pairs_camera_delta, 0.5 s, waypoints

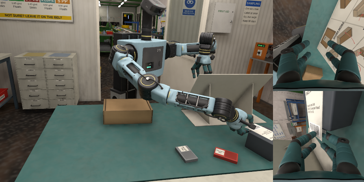R 484 153 848, 73 39 56, -51 86 5, 11, tips 19 -13 132, 19 14 131, -19 14 131, -19 -14 131. L 381 -84 1133, -5 94 34, 51 31 -80, 44, tips 19 30 131, 19 -30 131, -19 -30 131, -19 30 131. Base. Camera 1347, 4 -94 -34

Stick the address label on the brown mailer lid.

R: position x=+1 y=-4 z=-3 grip=-11 thumb thumb_x=+0 thumb_y=+5 thumb_z=-1 index index_x=+0 index_y=-10 index_z=+0 middle middle_x=+0 middle_y=-9 middle_z=+0 ring ring_x=+0 ring_y=+9 ring_z=+0 | L: position x=+0 y=+0 z=+0 grip=+1 thumb thumb_x=+0 thumb_y=-1 thumb_z=+0 index index_x=+0 index_y=+0 index_z=+0 middle middle_x=+0 middle_y=+1 middle_z=+0 ring ring_x=+0 ring_y=+0 ring_z=+0 | base forward=+0 left=+0 turn_left=+0.0
